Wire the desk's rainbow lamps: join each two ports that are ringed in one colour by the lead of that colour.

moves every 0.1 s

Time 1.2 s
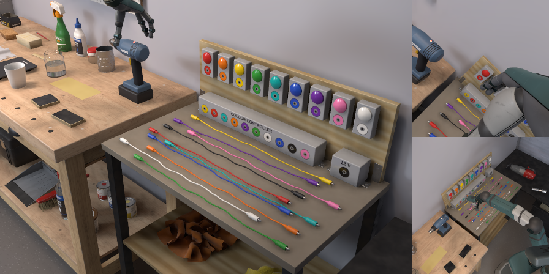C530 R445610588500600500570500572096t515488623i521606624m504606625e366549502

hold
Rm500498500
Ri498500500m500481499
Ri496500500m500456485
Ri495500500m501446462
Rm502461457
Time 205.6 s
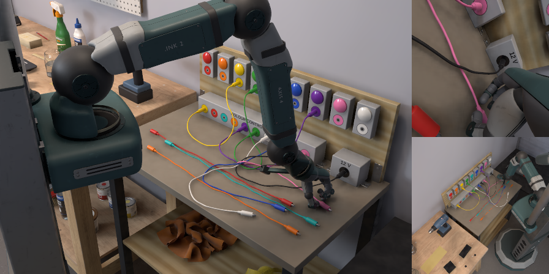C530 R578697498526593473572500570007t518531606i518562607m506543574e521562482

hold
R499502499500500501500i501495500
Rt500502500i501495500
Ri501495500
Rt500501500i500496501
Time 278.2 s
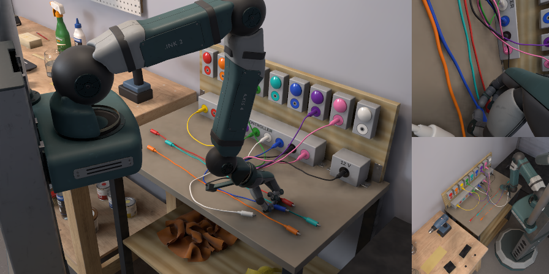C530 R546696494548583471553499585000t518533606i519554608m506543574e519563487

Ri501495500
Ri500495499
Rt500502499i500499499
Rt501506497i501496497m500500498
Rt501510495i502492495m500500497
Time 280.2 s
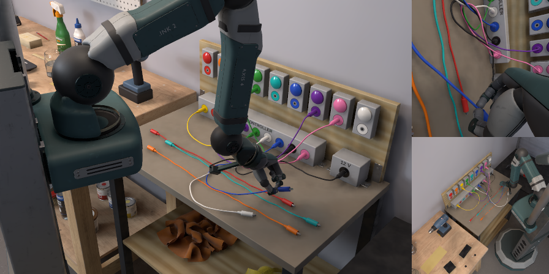C530 R549682497549582469547506588000t517535606i519552608m506544563e514549486

R523456530488485503500
R521457537486481504500
R515463544485478505500
R507474549485476505500t501507497i502493496
R501483552485475505500t501508497i502492495
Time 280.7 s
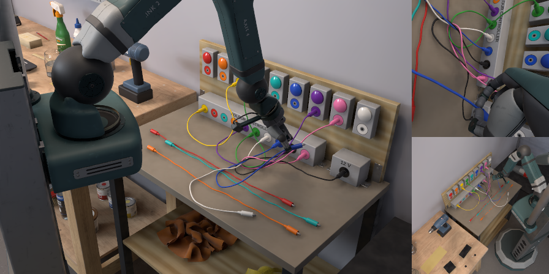C530 R557663518555577467511532594000t517536606i522551608m506545562e500531490

R497488553485475505500t501508496i501491494
R495489554485474505500t502509496i500491494
R494490554486474505500t502510495i502490493
R495490553486474504500
R498493551488476503500
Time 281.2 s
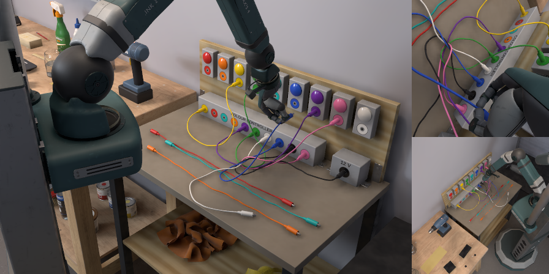C530 R556658545563573475467554577000t517536606i519551608m506545562e494532500

R503496547490479503500
R510501537494487502500
R514504525
R510504513
R504502505500500500500
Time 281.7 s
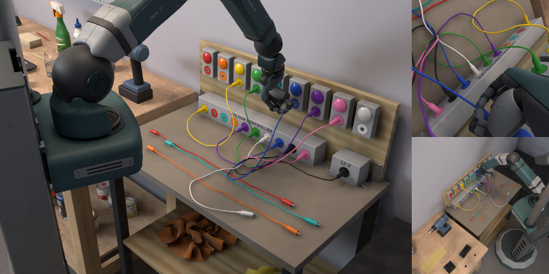C530 R560658559565573479455559567000t517536606i519551608m506545562e495541508

Rt501507497i501492495
Rt501504499i501495497
hold
Rt501505498
Ri500494496
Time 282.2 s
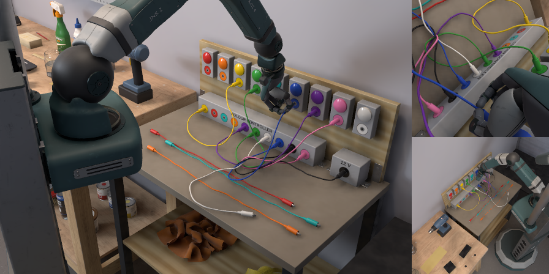C530 R560659559565573479455559567000t517536606i519552609m506545562e495542508

hold
hold
hold
hold
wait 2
R500499501499500502500
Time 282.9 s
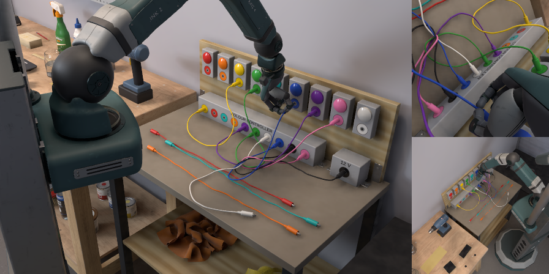C530 R560658559565573479454559567000t517536606i519552609m506545562e495542508

R500499502497500504500
R500499502496501504500
R500499502497501504500
R500499501498500503500
R500500500499500501500
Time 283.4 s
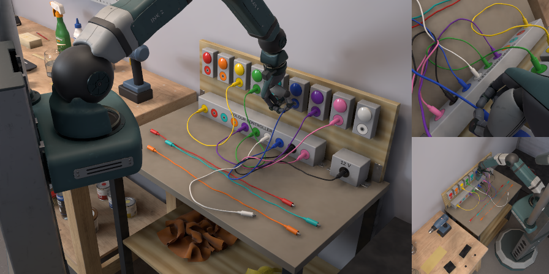C530 R560658560560576475451560564000t517536606i519552609m506545562e496544509

hold
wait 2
R501500501500501501500
R502500502
R502500503
R502500503
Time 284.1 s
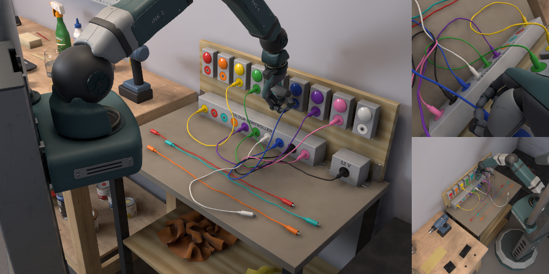C530 R561658561559576474452560564000t517536606i519552609m506545562e496545510

R502500503
R501498503
R500497503
R500497503t501506497
Rt501507497i502492495
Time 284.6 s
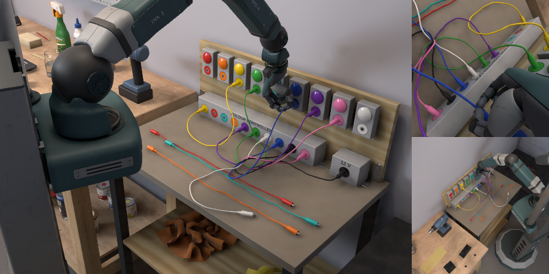C530 R561658562559576474452559564000t517536606i519552609m506545562e496546510

Rt501508496i502491494
Rt501509496
Rt501510495i502490493
Rt501511495i502489493
R503499502
R504499503
R505499504
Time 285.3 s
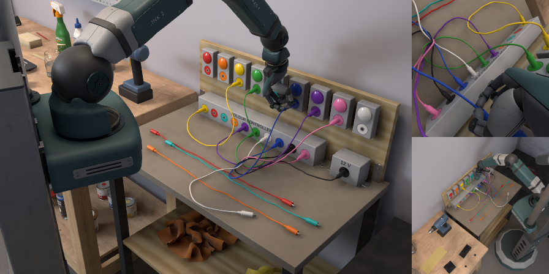C530 R561657562559576474452559564000t518536606i520551609m506545562e496546510

R505500504
R505500505
R506499505
R506499506
R506499506
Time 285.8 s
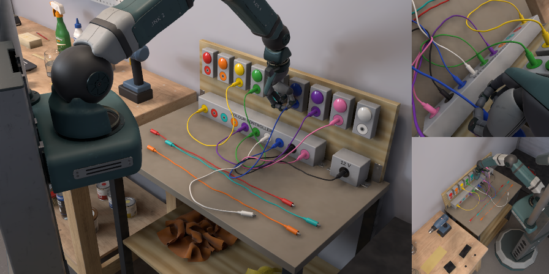C530 R562658563559576474451559564000t518536606i520551609m506545562e497548511

R506499506
R507499506
hold
hold
R503499503
R500499500
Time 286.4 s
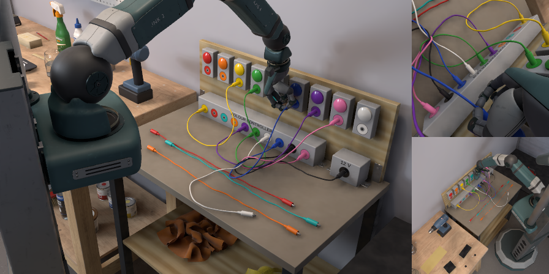C530 R562657563559576474451559564000t519536606i520551609m506545562e497548511

R499500499
R498500498
hold
Rt501510495i501490493
Rt502507497i501493495
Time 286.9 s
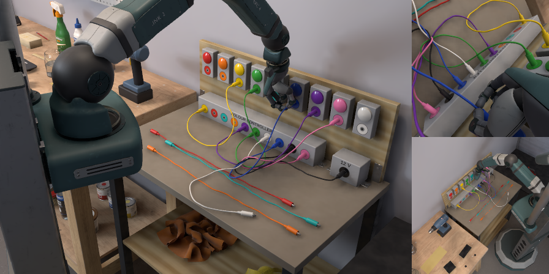C530 R562657563559576474452559564000t517536607i520551609m506545562e497547511

Rt501506498i500494496
Ri500494496
Rt501503498i500498497m500499503
Rt501499499i499506498m500499504
Rt501495501i498511499m500499507
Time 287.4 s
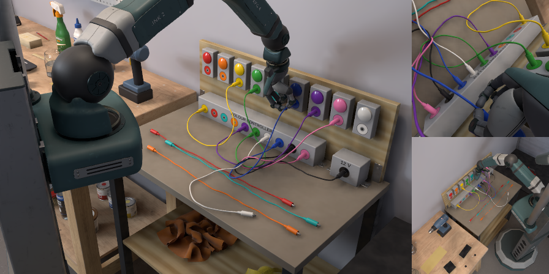C530 R562657563559576474452559564000t517535606i520553608m506544565e497547511

Rt501495502i498511500m500500506
Rt500496500i499506500
Rt500499499m500500505
Rm500500502
Rm500500502
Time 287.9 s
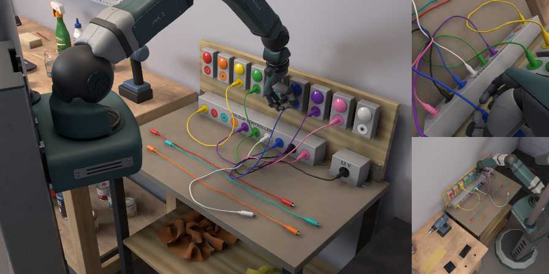C530 R562657563559576474452559564008t518531606i518563607m507544573e497547511

Rm500500501
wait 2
R493489500
R485478498
R474469490502502500500
R469471479503506500500
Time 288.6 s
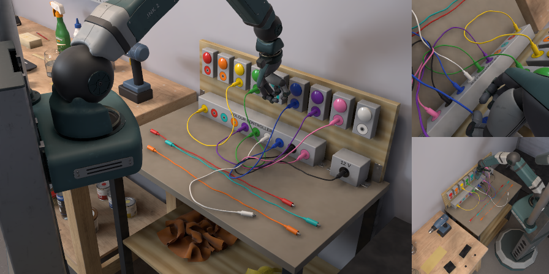C530 R555648560559576474453558566008t518531606i518563607m507544574e492538508

R471489466507513499500
R475510455510520498500
R478523449512524497500
R479525448513524497500
R479525448514523497500
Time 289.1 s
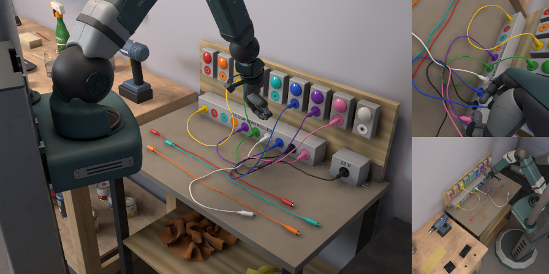C530 R542655537552580469484544588008t518531606i518563607m507544574e487525498

R480525448514523497500
R480525448514523497500
R480525448514522496500
R480525447514522496500
R480525447514522495500
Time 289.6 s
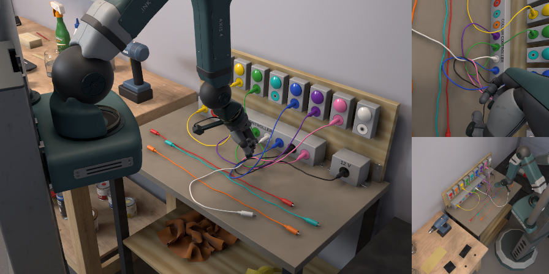C530 R531668510545584471524520595008t518531606i518563607m507544574e494527493

R481525447513522495500
R481526448513521494500
R485530455510518494500
R491534464507514495500
R498534478503508497500
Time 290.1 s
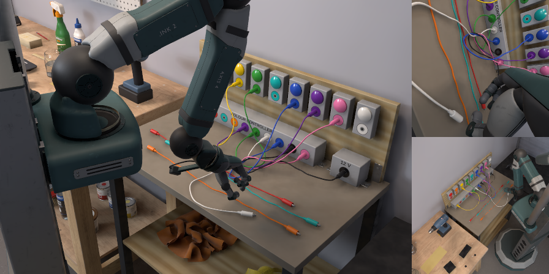C530 R523683488543586473553500585008t518531606i518563607m507544574e513550489

R502530490501504498500
R503518497
R502507499
hold
hold
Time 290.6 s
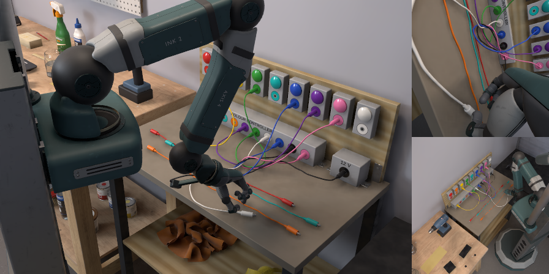C530 R524690487544586472555499584008t518531606i518563607m507544574e518561488

R500506500
R500513500
R500517500500500501500
R500516500
R500510500
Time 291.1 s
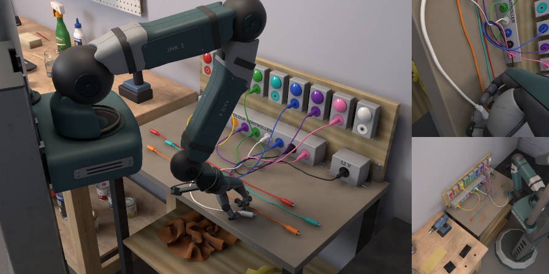C530 R524696487543586472555500584007t517531606i518563607m507544574e519567489

hold
Ri500500501
hold
Rt500505501i500496501
hold
Rt500504500i500495500
Ri501495500
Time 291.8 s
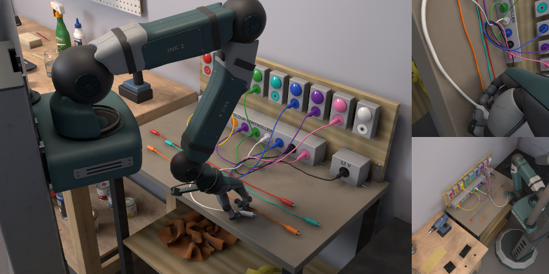C530 R524696487543586472555500584002t517535607i518560608m507544574e519567489

Ri501495500
Rt501498499i500499499
Rt501503498i500496498m500500498
Rt501507496i501493496m500500497
R499500499t501508496m500500497
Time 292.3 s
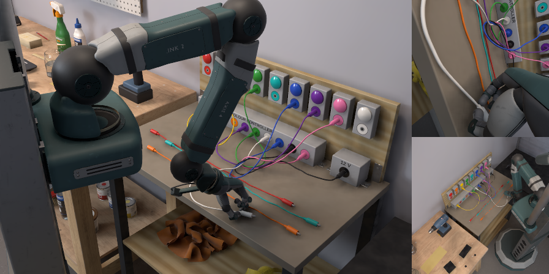C530 R524696487543586472555500583000t517535605i519557607m507544572e519567489

R499493498t501509496i501492497m500500497
R498484497499500500500t501504499i501496499m500500497
R498480497t500501500i500498500m500500497
R498482498t500502499m500500497
R499489499i500497499m500500497
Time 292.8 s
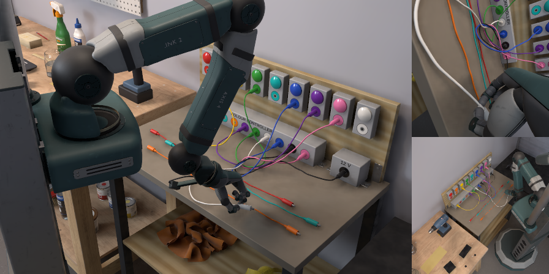C530 R523690486543586471555501584000t517537605i519555607m507544567e518560488

Rm500500497
R500499499
Rt501503499m500501498
hold
hold
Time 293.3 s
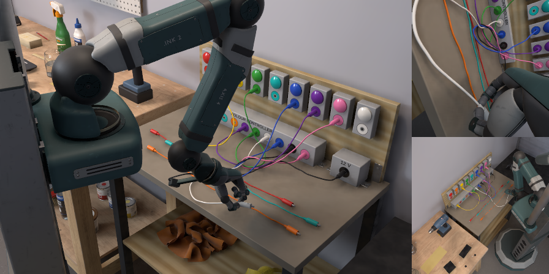C530 R523689486543586471555501584000t518537605i519555607m507545563e518559487

R509492509499497500500
R519483519497494501500
R528474528495491502500t501504498i501496498
R532469533493489502500t500504499
R535467535492488502500
